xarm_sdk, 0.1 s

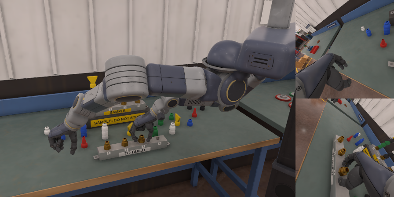R 480 114 907, 1 0 -100, 82 58 1, 40, tips 15 19 124, 24 74 125, 6 75 125, -10 40 66, -22 39 59. L 538 461 993, 0 0 -100, -94 -34 0, 38, tips 15 -20 124, 23 -74 125, 6 -73 125, -10 -40 66, -21 -39 60. Base. Camera -221 866 1555, 61 -68 -40, -74 -67 2
right.set_servo_cartesian([480.3, 114.4, 907.3, 179.4, 0.4, 125.2])
right.set_gripper_position(358)
right.move_thumb(15.1, 18.9, 123.9)
right.move_index(24.1, 74.1, 125.0)
right.move_middle(6.3, 74.5, 125.2)
right.move_ring(-9.8, 40.1, 65.7)
right.move_little(-21.6, 39.3, 59.5)
left.set_servo_cartesian([538.0, 460.6, 992.6, -179.8, -0.2, -69.9])
left.set_gripper_position(340)
left.move_thumb(15.1, -20.0, 124.0)
left.move_index(23.4, -73.6, 125.2)
left.move_middle(5.7, -73.4, 124.9)
left.move_ring(-9.8, -40.1, 66.1)
left.move_little(-21.5, -38.6, 59.6)
base.move(0.0, 0.0, 0.0)

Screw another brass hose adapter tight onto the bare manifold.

right.set_servo_cartesian([481.5, 114.4, 907.5, 179.4, 0.4, 148.2])
right.set_gripper_position(355)
right.move_thumb(14.8, 18.3, 123.9)
right.move_index(24.1, 74.2, 125.0)
right.move_middle(6.3, 74.4, 124.5)
right.move_ring(-9.8, 40.2, 66.3)
right.move_little(-21.4, 39.3, 58.8)
left.set_servo_cartesian([538.1, 460.7, 992.6, -179.8, -0.1, -69.9])
left.set_gripper_position(344)
left.move_thumb(15.8, -19.8, 124.0)
left.move_ring(-9.9, -40.1, 65.5)
left.move_little(-21.3, -38.6, 59.7)
